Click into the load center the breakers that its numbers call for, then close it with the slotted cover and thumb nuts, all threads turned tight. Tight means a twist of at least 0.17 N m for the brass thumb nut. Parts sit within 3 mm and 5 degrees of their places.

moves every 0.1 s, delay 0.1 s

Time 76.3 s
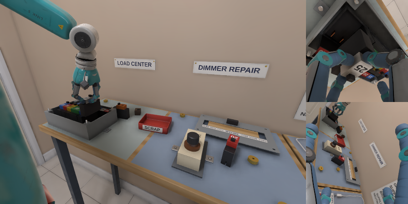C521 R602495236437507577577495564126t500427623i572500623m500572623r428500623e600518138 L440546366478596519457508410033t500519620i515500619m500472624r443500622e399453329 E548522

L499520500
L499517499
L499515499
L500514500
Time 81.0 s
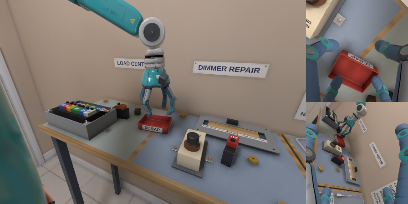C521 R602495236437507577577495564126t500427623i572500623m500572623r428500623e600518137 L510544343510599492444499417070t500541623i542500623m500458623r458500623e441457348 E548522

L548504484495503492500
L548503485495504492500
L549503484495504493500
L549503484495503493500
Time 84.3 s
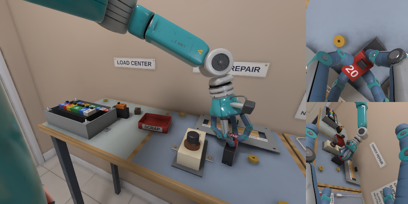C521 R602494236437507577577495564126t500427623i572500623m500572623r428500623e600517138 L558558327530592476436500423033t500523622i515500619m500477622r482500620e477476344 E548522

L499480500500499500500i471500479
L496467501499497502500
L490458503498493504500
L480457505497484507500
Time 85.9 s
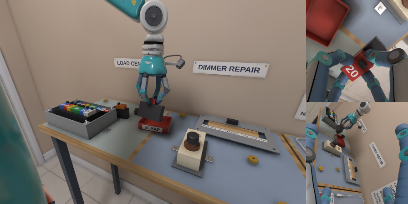C521 R602495236437507577577495564126t500427623i572500623m500572623r428500623e600518138 L494536347494600499594506466033t500523622i515500619m500477622r482500620e436445344 E548522

L450500515510456509500i472500481m499539470e467505495
L449501516512456508500e466509494
L449501516514456507500e466509492
L450500515515457505500
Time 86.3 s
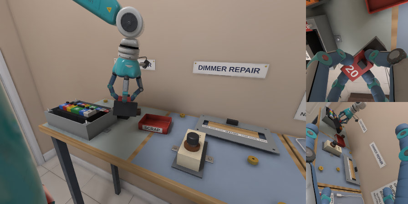C521 R602495236437507577577495564126t500427623i572500623m500572623r428500623e600518137 L472537355480598508593517533033t500523622i515500619m500477622r482500620e421448341 E548522

L451500515517458504500
L454500514517461503500
L459500513515466503500
L469500510512474502500
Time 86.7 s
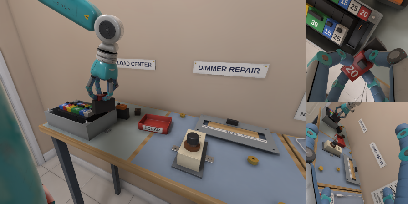C521 R602495236437507577577495564126t500427623i572500623m500572623r428500623e600518138 L452538361468594515558506581033t500523622i515500619m500477622r482500620e409451335 E548522

L480499506509483501500
L490499502504492500500
L497498501501498500500
L500498500t500471480i472500482m499540470r533500474
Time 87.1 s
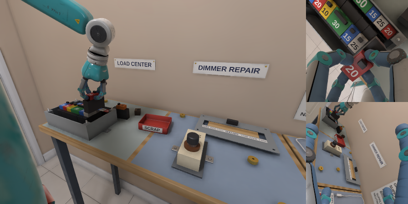C521 R602495236437507577577495564126t500427623i572500623m500572623r428500623e600518138 L446538363465592517544500590033t500523622i515500619m500477622r482500620e406452334 E548522

hold
hold
hold
L501499499
Lm499540469
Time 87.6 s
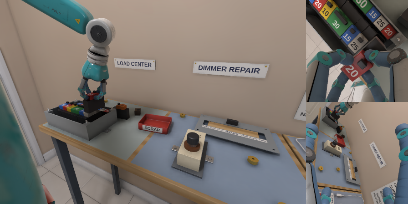C521 R602495236437507577577495564126t500427623i572500623m500572623r428500623e600518138 L446538363465592517544500590033t500523622i515500619m500477622r482500620e406451334 E548522

Lm499540469
Li473500482m499540469
Lm499540469
Lm499540469
Li501500498m500540470r504500496
Li510500501r486500503
Li518500506r482500505
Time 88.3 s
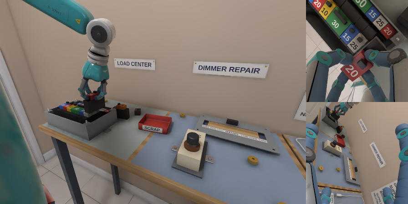C521 R602495236437507577577495564126t500427623i572500623m500572623r428500623e600518138 L446538363465592517544500590033t500523621i518500619m500476622r480500620e406451334 E548522

Li518500505r482500505
Lt500472481i518500503m500540469r481500502
Li519500502r481500501
Li519500501r481500500
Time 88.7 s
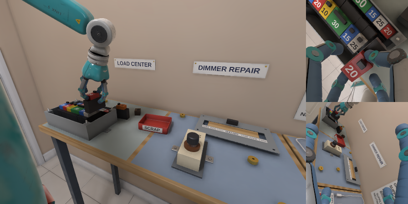C521 R602495236437507577577495564126t500427623i572500623m500572623r428500623e600518138 L446538363465592517544500590033t500522621i540500624m500476622r457500625e406451334 E548522

Li519500499r480500498
Li520500497r480500496
Li519500496r481500495
Li519500494r481500493
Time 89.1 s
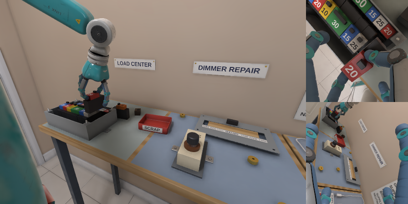C521 R602495236437507577577495564126t500427623i572500623m500572623r428500623e600518138 L446538363465592517544500590033t500522621i563500623m500476622r434500622e406451334 E548522

hold
hold
L498505501500499499500
L497513502499499497500
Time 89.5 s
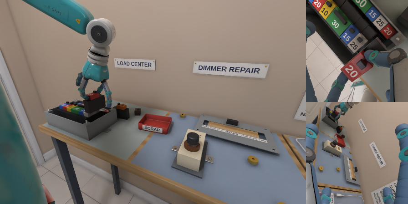C521 R602495236437507577577495564126t500427623i572500623m500572623r428500623e600518138 L446539363466592517544500590033t500522621i575500619m500476622r422500617e406452334 E548522

L496519502
L497523501
L498523500e509508508
L499519500
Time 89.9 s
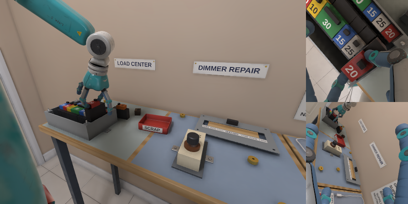C521 R602495236437507577577495564126t500427623i572500623m500572623r428500623e600518137 L445549364467593516544500590033t500523621i576500618m500476622r421500617e409454337 E548522

L499517500
L500515500
L499513499
L499512500
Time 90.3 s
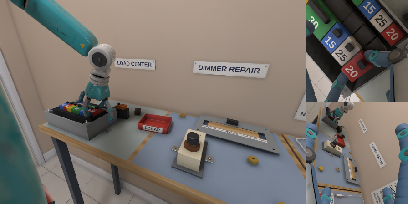C521 R602495236437507577577495564126t500427623i572500623m500572623r428500623e600518138 L445556364467593516544500590033t500522621i576500618m500476622r421500617e412456339 E548522

L500512500
L500512500
L500512500
hold
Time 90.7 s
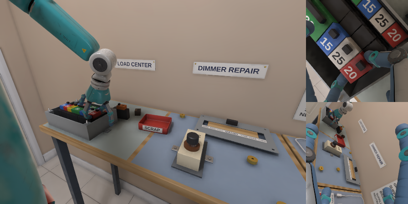C521 R602495236437507577577495564126t500427623i572500623m500572623r428500623e600518138 L445558365467593517544499590033t500521620i576500618m500475620r421500617e414457341 E548522

Li511500495r491500496
L500511499
L500510499i510500495r491500496
L500505499i507500497r492500496
L500499499i505500498m500533481
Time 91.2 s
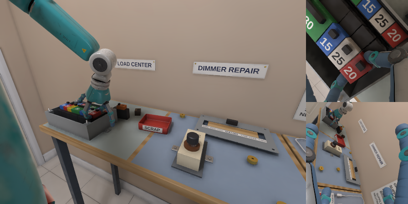C521 R602495236437507577577495564126t500427623i572500623m500572623r428500623e600518138 L445558365467593517544499590033t500521620i586500614m500475620r412500613e414457341 E548522

L500497499t500477486r497500498
L500496499
hold
hold
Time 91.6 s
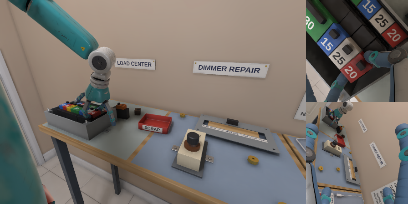C521 R602495236437507577577495564126t500427623i572500623m500572623r428500623e600518137 L445557364467593516544500590033t500522620i590500612m500475621r407500610e413457339 E548522

Lt500492496m500518492
Lt500518501m500490500
Lt500519500m500491499
Lt500519499
L500499500t500506500i502500498m500487500r499500499
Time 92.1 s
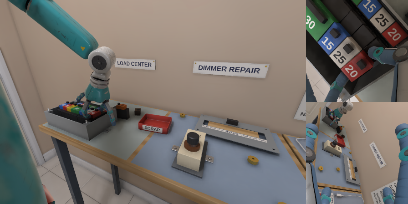C521 R602495236437507577577495564126t500427623i572500623m500572623r428500623e600518138 L445557364467593516544500590055t500537621i590500612m500469621r407500610e413457339 E548522

Lt500498502i505500497m500493502r497500498
Li506500496m500496502r496500497
Lt500497502i505500496m500500502r496500497
hold
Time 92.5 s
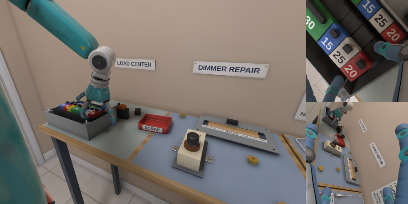C521 R602495236437507577577495564126t500427623i572500623m500572623r428500623e600518138 L445557364467593516544500590064t500538622i596500608m500461622r404500608e413457339 E548522

hold
Li502500498r499500499
Lr499500499
hold
L500494499
L499487499
